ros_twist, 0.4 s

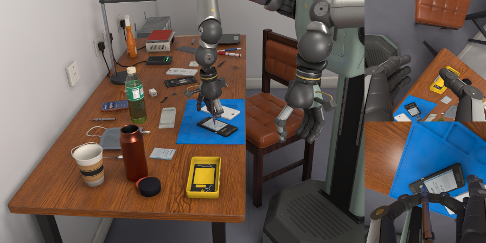R 481 -134 79, -8 -1 -100, -2 -100 1, 5, tips 0 -13 129, 23 81 144, 0 10 131, -23 81 144. L 472 292 216, 18 0 -98, 98 -2 18, 52, tips 0 36 145, 23 -34 146, 0 -34 146, -23 -34 146. Base. Camera 1056 971 770, -33 -80 -49, -90 42 -8

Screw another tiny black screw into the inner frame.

right_twist: {linear: {x: -0.126, y: -0.048, z: -0.022}, angular: {x: 0.02, y: 0.02, z: 2.09}}
right_gripper: {position: 0.000}
right_thumb: {thumb_x: 0.000, thumb_y: 0.000, thumb_z: 0.000}
right_index: {index_x: 0.000, index_y: 0.000, index_z: 0.000}
right_middle: {middle_x: 0.000, middle_y: 0.000, middle_z: 0.000}
right_ring: {ring_x: 0.000, ring_y: 0.000, ring_z: 0.000}
left_twist: {linear: {x: 0.000, y: 0.000, z: 0.000}, angular: {x: 0.00, y: 0.00, z: 0.00}}
left_gripper: {position: 0.052}
left_thumb: {thumb_x: 0.000, thumb_y: 0.000, thumb_z: 0.000}
left_index: {index_x: 0.000, index_y: 0.000, index_z: 0.000}
left_middle: {middle_x: 0.000, middle_y: 0.000, middle_z: 0.000}
left_ring: {ring_x: 0.000, ring_y: 0.000, ring_z: 0.000}
cmd_vel: {linear: {x: 0.000, y: 0.000}, angular: {z: 0.000}}
